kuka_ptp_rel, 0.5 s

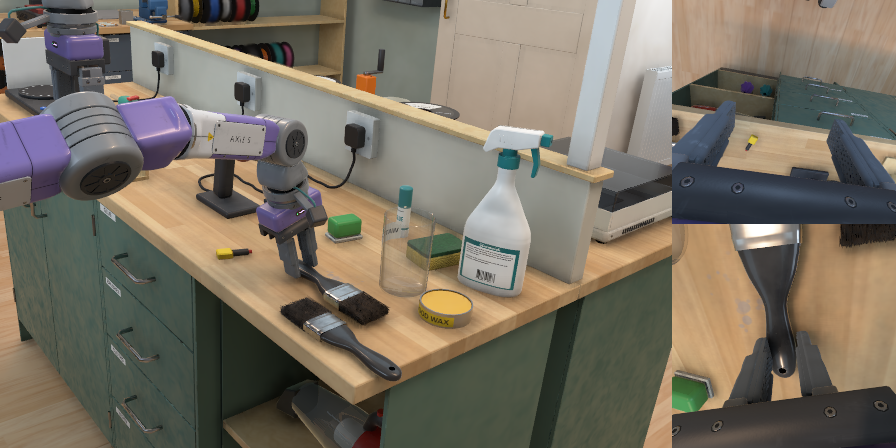R joints 1 76 17 33 -41 61 -79, 700 -132 25, 25 2 -97, -96 -7 -25, 27. L joints -26 24 0 94 -19 73 34, 427 49 253, 0 0 -100, 0 100 0, 94. Torso joints 217. Camera 70 -953 539, 60 70 -39, 78 -63 6

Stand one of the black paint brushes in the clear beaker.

R: PTP_REL {A1 -0.11, A2 -1.18, A3 -0.03, A4 1.19, A5 0.05, A6 0.18, A7 0.39}
R: GRIP(45.9)
L: PTP_REL {A1 0.04, A2 0.00, A3 -0.01, A4 0.04, A5 0.01, A6 -0.06, A7 -0.04}
